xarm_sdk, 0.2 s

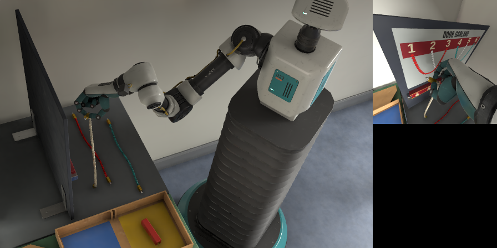R 549 -430 420, 51 -2 -86, 22 -96 16, 2, tips 18 34 107, 21 57 108, 6 45 63, -10 43 56, -22 42 51. Base. Camera 1317 264 1681, -58 -27 -77, -56 82 13
arm.set_servo_cartesian([549.0, -429.8, 419.7, 169.5, -29.0, 18.1])
arm.set_gripper_position(16)
arm.move_thumb(17.7, 33.9, 106.7)
arm.move_index(21.2, 56.6, 108.1)
arm.move_middle(6.5, 44.7, 62.9)
arm.move_ring(-9.7, 42.6, 55.8)
arm.move_little(-21.8, 42.1, 50.6)
base.move(0.0, 0.0, 0.0)

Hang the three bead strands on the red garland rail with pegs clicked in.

arm.set_servo_cartesian([531.7, -466.3, 404.0, 171.0, -30.7, 7.1])
arm.set_gripper_position(0)
arm.move_thumb(18.7, 40.4, 103.2)
arm.move_index(19.7, 50.1, 103.6)
arm.move_middle(6.5, 44.7, 62.8)
arm.move_ring(-10.2, 42.1, 56.4)
arm.move_little(-21.4, 41.7, 51.4)
